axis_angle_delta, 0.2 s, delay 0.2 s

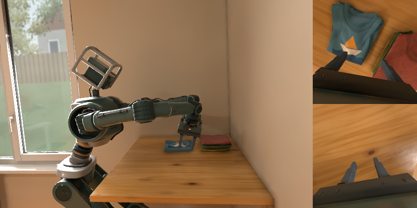R 498 -120 103, -21 17 -96, -96 12 24, 50. L 551 198 101, -14 -3 -99, 99 8 -15, 100. Base. Camera 418 -1262 451, -5 99 -11, 100 4 -6

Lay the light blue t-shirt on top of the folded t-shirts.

right position: 0.0 0.0 0.0; rotation: -0.05 0.13 0.99 0.1
left position: 0.0 -2.5 0.0; rotation: -0.03 -0.01 -1.00 0.5
base: 0.2 1.9 0.5
